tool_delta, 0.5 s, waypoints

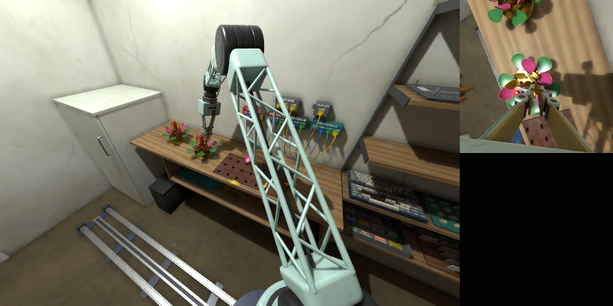R -157 540 918, -15 99 -9, 84 17 52, 12. Base. Head -20 37. Camera 682, 0 60 80, 100 0 0

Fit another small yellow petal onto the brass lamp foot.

R500500481 B500500500
